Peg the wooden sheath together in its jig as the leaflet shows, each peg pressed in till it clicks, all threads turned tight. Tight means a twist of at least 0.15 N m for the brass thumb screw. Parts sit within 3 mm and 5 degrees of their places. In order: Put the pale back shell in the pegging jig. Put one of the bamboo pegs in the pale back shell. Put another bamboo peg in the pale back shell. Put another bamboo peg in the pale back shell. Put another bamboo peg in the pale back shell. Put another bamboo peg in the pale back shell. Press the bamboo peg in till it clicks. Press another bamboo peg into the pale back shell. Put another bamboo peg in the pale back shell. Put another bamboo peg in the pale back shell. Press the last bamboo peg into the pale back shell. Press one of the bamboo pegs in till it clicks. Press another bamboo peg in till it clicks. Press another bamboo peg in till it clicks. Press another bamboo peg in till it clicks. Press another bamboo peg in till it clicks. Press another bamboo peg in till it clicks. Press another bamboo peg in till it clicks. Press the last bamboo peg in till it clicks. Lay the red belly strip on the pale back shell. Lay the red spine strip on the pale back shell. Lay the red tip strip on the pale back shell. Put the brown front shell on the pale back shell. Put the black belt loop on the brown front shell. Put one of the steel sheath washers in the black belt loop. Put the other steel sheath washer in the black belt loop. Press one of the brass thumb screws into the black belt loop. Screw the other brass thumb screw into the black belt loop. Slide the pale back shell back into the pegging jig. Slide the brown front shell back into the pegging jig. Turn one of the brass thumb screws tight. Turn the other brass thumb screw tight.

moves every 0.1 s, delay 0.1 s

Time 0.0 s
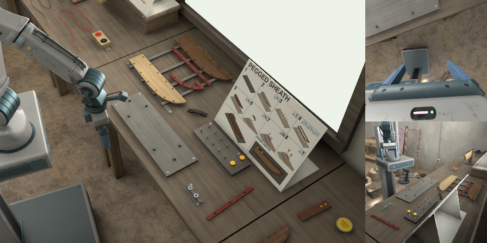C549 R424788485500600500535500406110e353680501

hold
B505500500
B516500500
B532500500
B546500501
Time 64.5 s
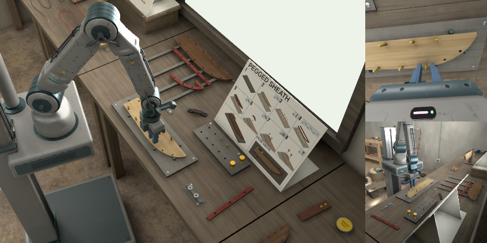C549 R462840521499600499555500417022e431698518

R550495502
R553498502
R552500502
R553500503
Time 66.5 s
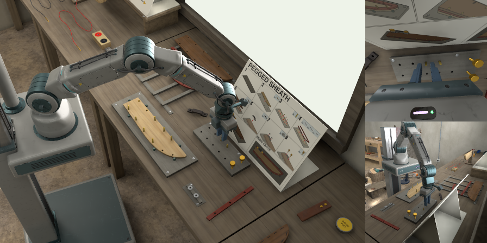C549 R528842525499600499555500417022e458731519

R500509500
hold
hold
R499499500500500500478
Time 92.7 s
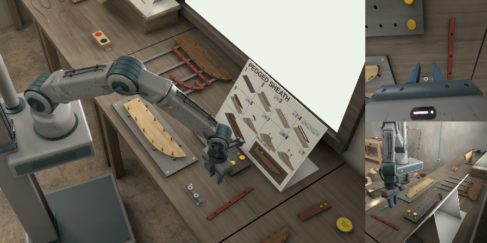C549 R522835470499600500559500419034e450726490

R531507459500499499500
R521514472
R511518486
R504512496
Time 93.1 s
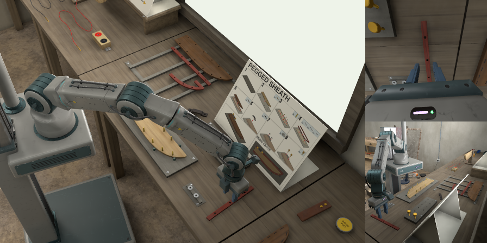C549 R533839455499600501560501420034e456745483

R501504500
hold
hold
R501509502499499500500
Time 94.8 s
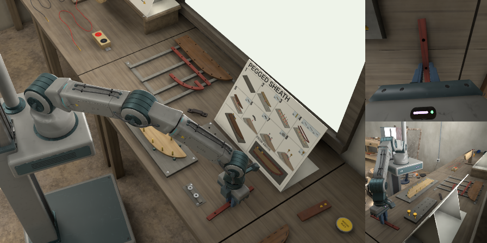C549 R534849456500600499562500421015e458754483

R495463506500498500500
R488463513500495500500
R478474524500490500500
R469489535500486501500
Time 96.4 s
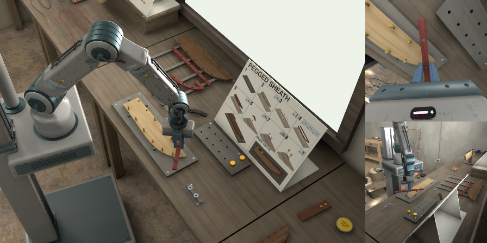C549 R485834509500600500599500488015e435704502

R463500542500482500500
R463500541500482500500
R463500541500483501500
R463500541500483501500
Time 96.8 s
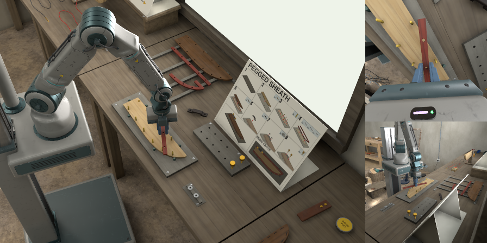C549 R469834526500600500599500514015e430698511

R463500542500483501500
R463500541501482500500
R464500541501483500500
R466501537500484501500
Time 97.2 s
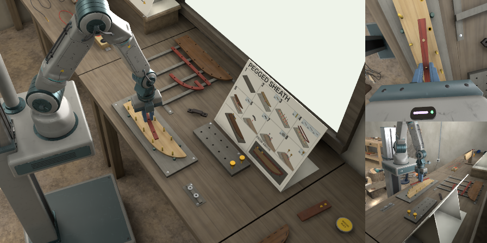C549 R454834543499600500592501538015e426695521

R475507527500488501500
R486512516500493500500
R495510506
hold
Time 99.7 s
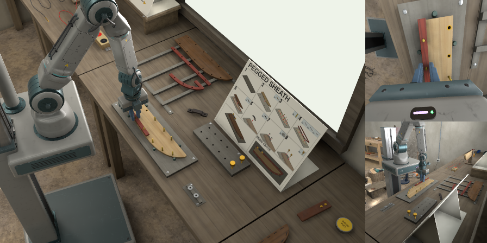C549 R441843552500600500586500551015e427698538

R500503500500500500513
hold
hold
hold
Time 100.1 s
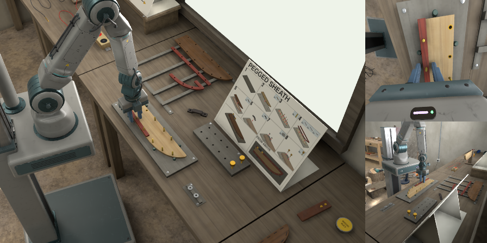C549 R441844552500600500586500551028e428699540

R500498500
R501488501
R503477504
R512476517
R522483532
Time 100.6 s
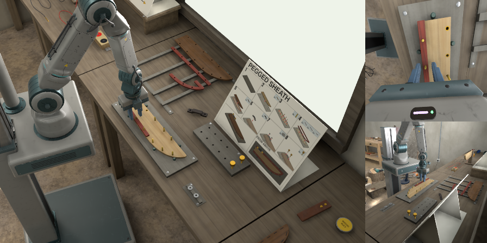C549 R442840552500600500586500551028e425696535

R529492542500499500500
R530498544
R530500544500499500500
R531500545
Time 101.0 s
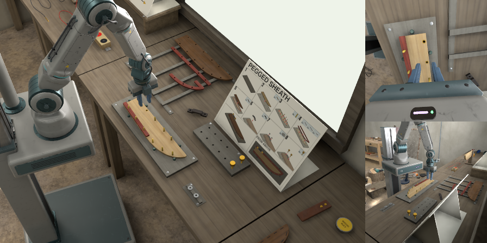C549 R452835568500600500585500552028e427698536

R531500545500499500500
R531500545
R531500544
R531500544501499500497
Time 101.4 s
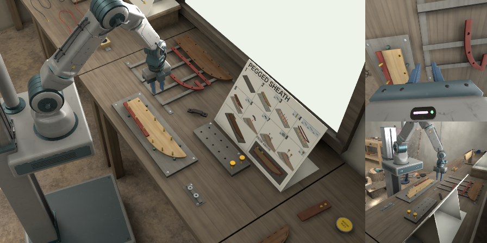C549 R465835586500600500585500553028e435706543

R531500544
R531500544
R531500545
R531500545500499499500
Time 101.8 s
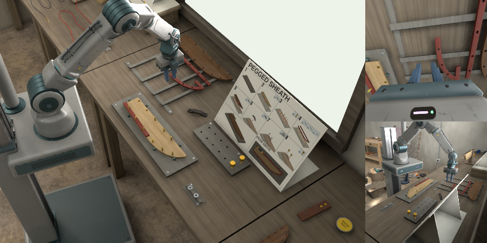C549 R478835605499600500584501554025e441716552

R531501544
R531501544
R530500543
R529501541501499500500
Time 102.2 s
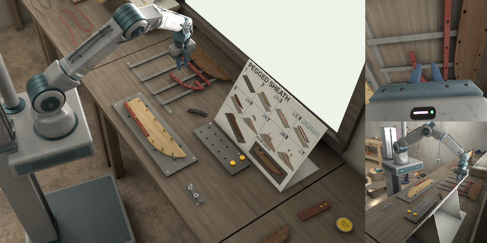C549 R490836623500600500584501554025e446731563

R521506530
R512511517
R505508506500500499500
hold
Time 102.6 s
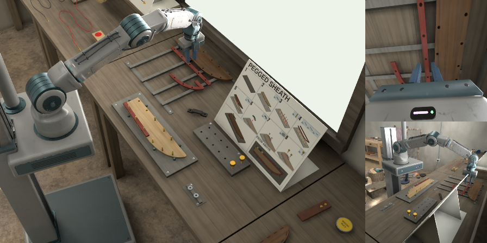C549 R499838636499600500583501555025e447748572

hold
hold
hold
R498508501
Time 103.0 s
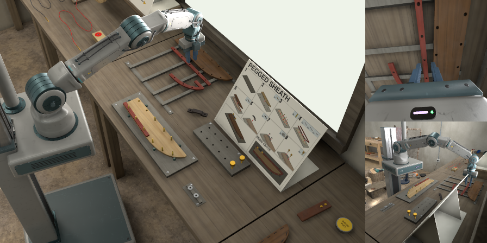C549 R499839636500600500583500555025e447749573

R495516501
R495519501
R498516501
R500510500
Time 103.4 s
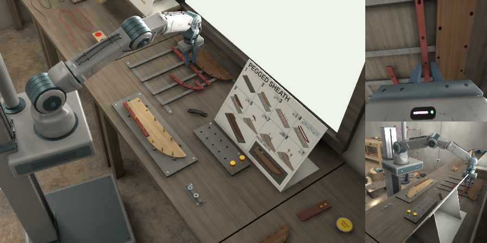C549 R498844637500600500583500555025e447751573

R500505500
hold
R500500500500500500475
R500500500
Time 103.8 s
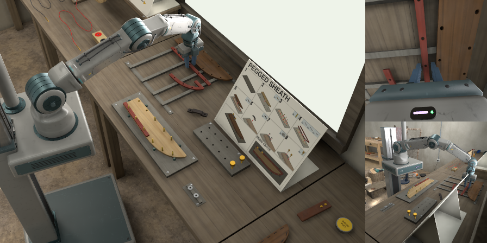C549 R498847637500600500583500555025e448753574

hold
hold
R500498500
R500487500
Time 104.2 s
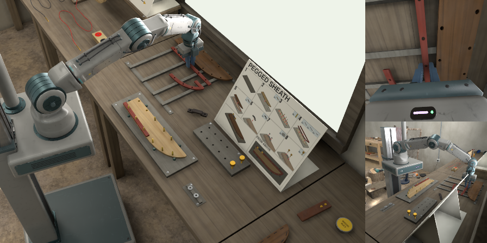C549 R498847637500600500583500555015e448753574

R499475497
R494469485
R488472470
R483482457
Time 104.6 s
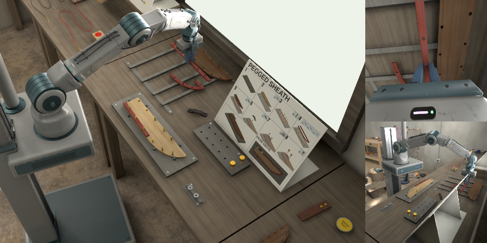C549 R496837633500600500583500555016e447745571

R480493451
R479500449
R479500448
R479499448
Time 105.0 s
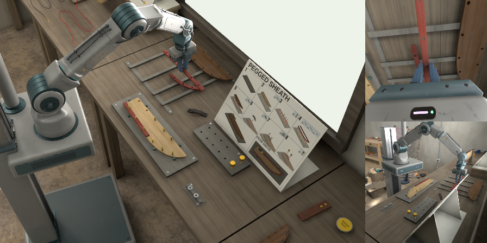C549 R489834613500600500583500555016e445726557

R480499448
R480500448
R480500448
R479500448
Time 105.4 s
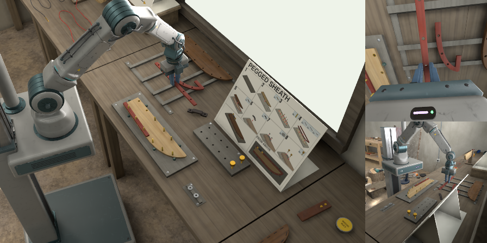C549 R480834591500600500583500555016e442713545

R479500448
R479500448
R480500448
R480500449500499500500
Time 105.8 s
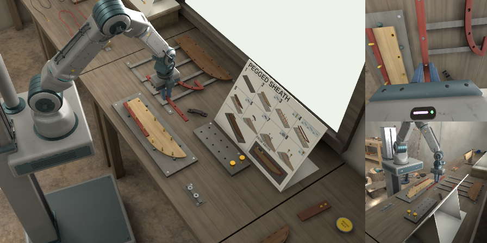C549 R472834570500600500583500555016e437705534

R481501453
R486506466
R492511480
R497510492499500500500
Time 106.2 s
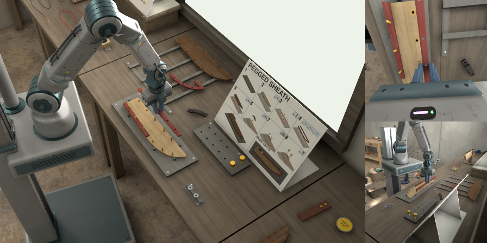C549 R465836553500600501583500556016e432700524

hold
hold
hold
R495501497
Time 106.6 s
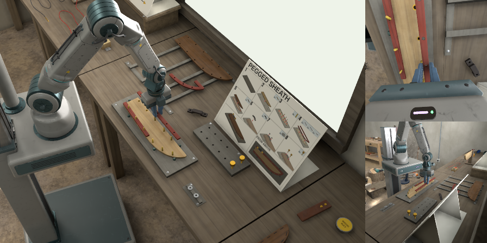C549 R465837552500600500583500556016e433701525

R490502494500501500500
R492502495
R497502498
R500503500
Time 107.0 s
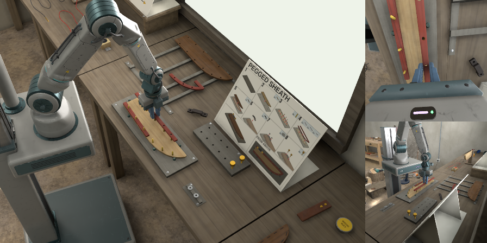C549 R462838550500600500583500555016e433700525

R500504500
R500504500
R500504500
hold
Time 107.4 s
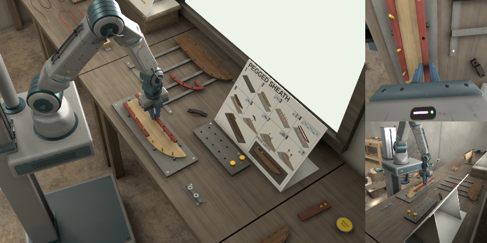C549 R462840550500600500583500555016e434701526

hold
hold
R500505500
R500509500
R500509500
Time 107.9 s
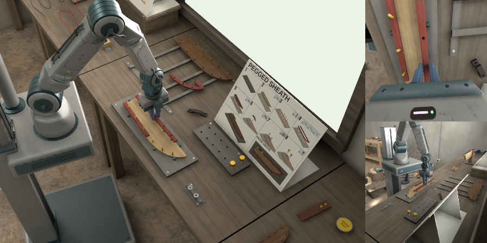C549 R462840550500600500583500555016e434701527

R500506501
R500505501
R500504500500500500513
R500502500
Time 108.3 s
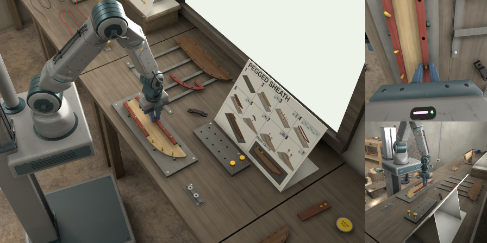C549 R462844550500600500583500555016e436703528

hold
hold
R500498500
R501487501
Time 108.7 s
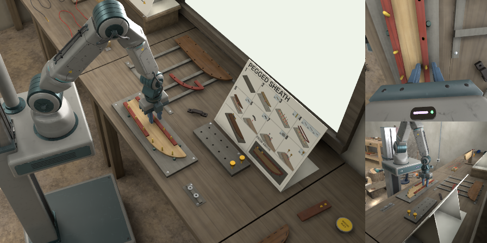C549 R462844550500600500583500555029e437704528

R503476506500499500500
R512476521500496500500
R521485537500493500503
R526494548500491500500
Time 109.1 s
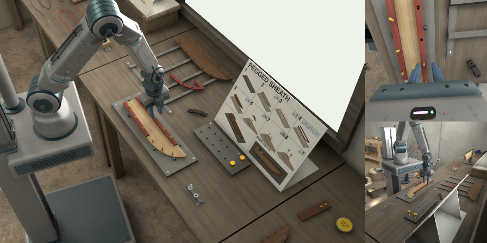C549 R464837553500600500582500557029e433700526

R527498550500491500500
R527500550500491500500
R528500551500491500500
R528500550500491500500
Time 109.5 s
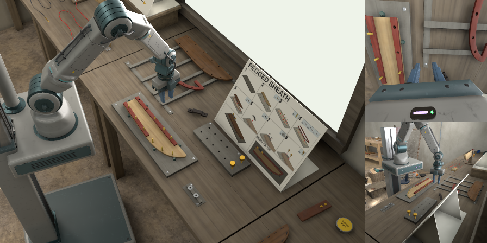C549 R475835574500600500574500567032e439707533

R527500550501491500500
R527500549501491500503
R525501546500492499500
R518506534500494499500
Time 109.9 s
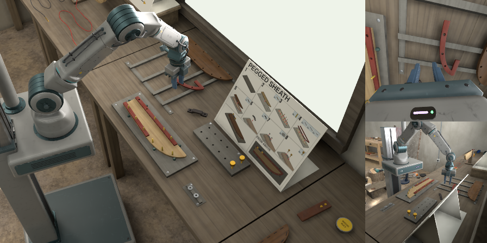C549 R486835595499600500565500576033e446718542

R511511520
R506509508
hold
hold
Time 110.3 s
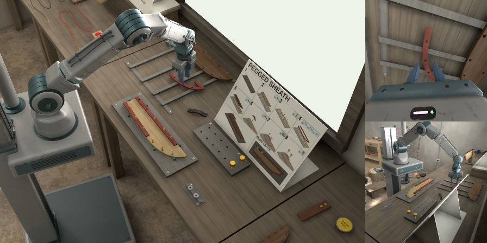C549 R491839605500600500561500580035e450726549

R499500499500499500500
R500500499
hold
R500501500
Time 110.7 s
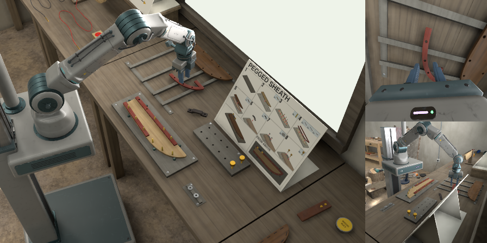C549 R491839605500600500560500580035e450726549

R498508500
R496516500
R496518500
R498516500
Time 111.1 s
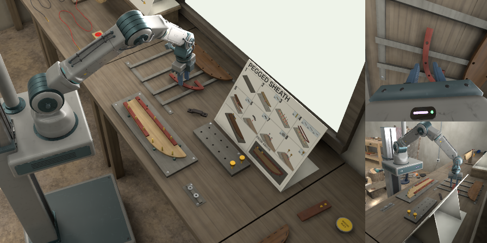C549 R490843605500600500560500580035e450728550

R500510500
R500505500
hold
hold
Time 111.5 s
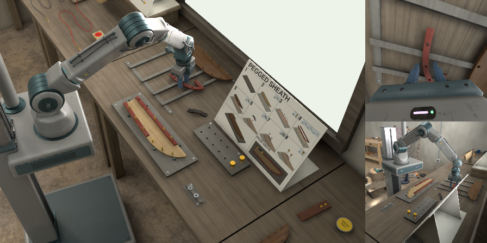C549 R490847605500600500560500580035e451730551

R500500500500500500466
hold
hold
hold
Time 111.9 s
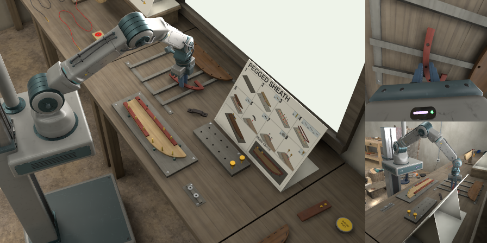C549 R490847605500600500560500580016e451730551

R500497499
R500486499
R500474497
R497469484
R493473468
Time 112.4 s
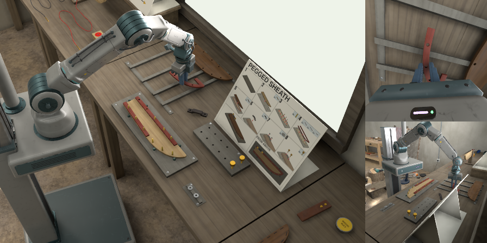C549 R490841604500600500560500580016e450727549

R491484454
R490494447
R490500445
R490500444
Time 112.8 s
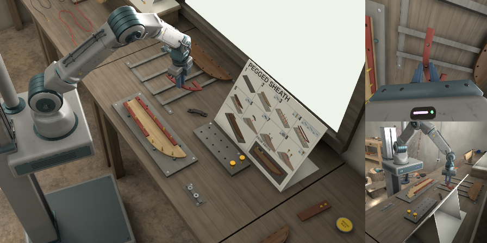C549 R487834588500600500560500580016e446716537

R489500444
R489500444
R489500444
R490500444
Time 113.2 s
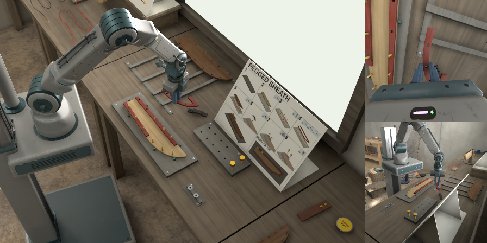C549 R483834565500600500560500580016e442708524

R490500445
R490500445
R489500444
R489499444
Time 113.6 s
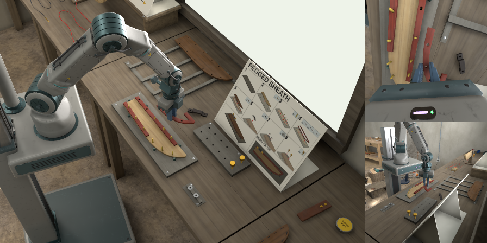C549 R479834541500600500560500580016e437704511

R490499445
R491501449
R493507463
R496512479
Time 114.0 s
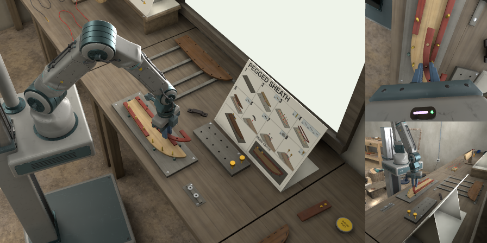C549 R475834519500600500560500580016e431701498

R498509492
R499504497
hold
hold
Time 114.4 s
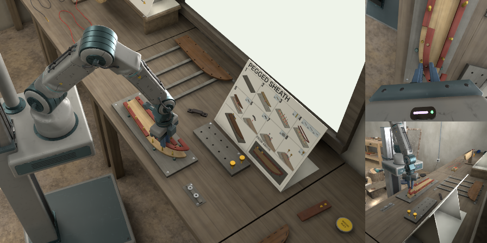C549 R473837513500600500560500580016e432703496

R495501497
R491502494
R492502495
R497502498
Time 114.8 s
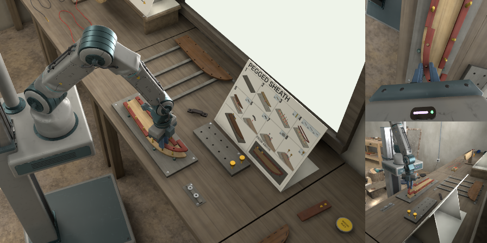C549 R472838512500600500560500580016e431702495

R500503500
R500504500
R500504500
R500504500
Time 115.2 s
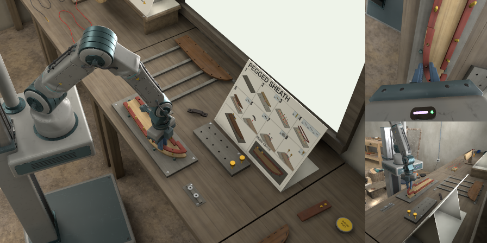C549 R471839511500600500560500580016e432703495

hold
hold
R500500500
hold
hold
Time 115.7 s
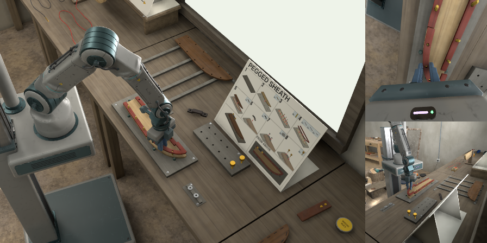C549 R471840511500600500560500580016e433704495

R500504500
R500507500
R500508500
R500507500
R500506500
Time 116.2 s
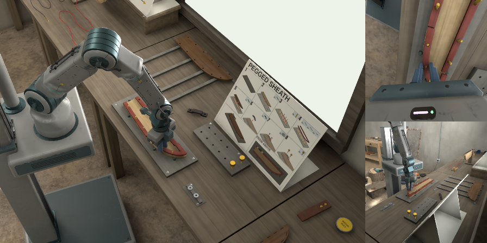C549 R471842511499600500560500580016e434705496

R500504500500500500512
hold
hold
hold
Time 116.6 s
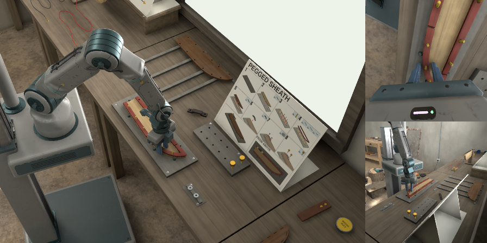C549 R471844511500600500560500580028e436706496

R500498500
R500486502
R501475508500500500508
R503476525500502500500
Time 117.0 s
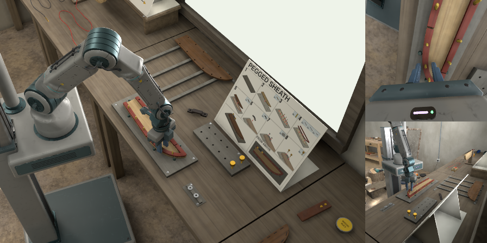C549 R471841512500600500560500580032e434705496

R506485544500504500507
R509494556500504500500
R509498559500504500508
R508500558500505500500
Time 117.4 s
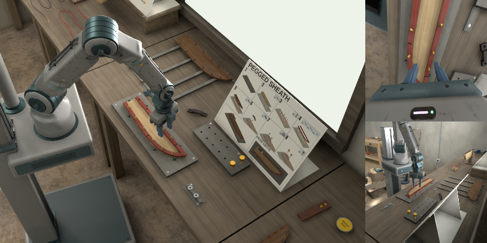C549 R473835530500600500564500577051e433701504

R508500558500505500507
R509500558500505500500
R509500558500505500507
R509500558501505500500
